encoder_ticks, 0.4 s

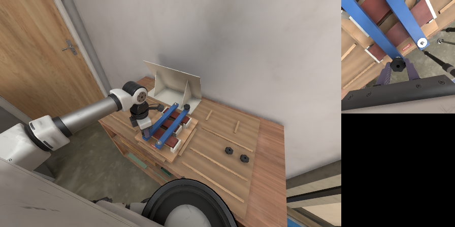R joints -109 106 83 130 73 86 -160, 505 240 139, -1 1 -100, -66 -76 0, 37. Torso joints 617. Base. Camera 246 26 590, 66 22 -72, 32 -95 0
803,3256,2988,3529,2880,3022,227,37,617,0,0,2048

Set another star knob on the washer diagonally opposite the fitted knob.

804,3230,2978,3529,2892,3042,412,28,618,0,0,2048
